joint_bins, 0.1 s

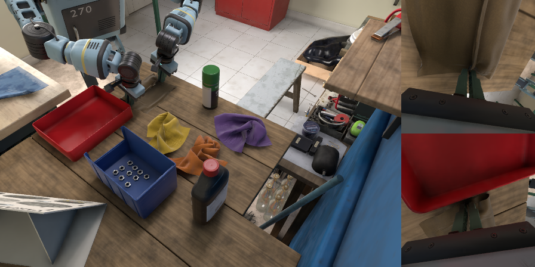R joints 108 7 -97 56 -83 93 -58, 553 -73 18, -29 -8 -95, -91 -28 30, 7. L joints 100 25 -85 83 92 -91 -16, 496 108 18, -29 -9 -95, -91 -28 30, 6. Torso joints 402. Base. Camera 1390 -309 750, -54 38 -75, 58 81 -1

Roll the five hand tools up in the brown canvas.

128 127 128 126 128 129 127 33 128 128 128 127 128 128 127 33 128 128 128 128
